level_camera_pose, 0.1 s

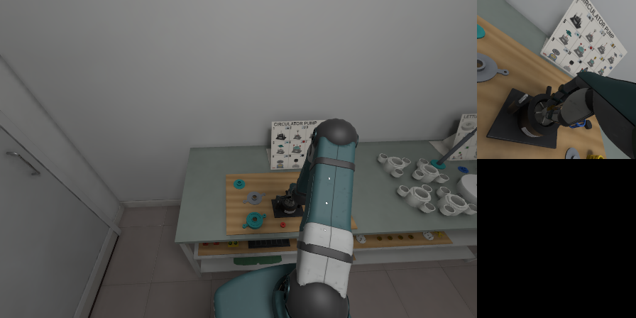R 264 877 545, 0 100 0, 26 0 96, 6, tips 15 35 124, 24 55 126, 6 57 125. Camera 1739, 0 73 68, 100 0 0
R566719386500600500526500596006t500500500i500500500m500500500

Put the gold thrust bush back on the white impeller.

R566719386500600500526500596011t500497500i500503500m500504500
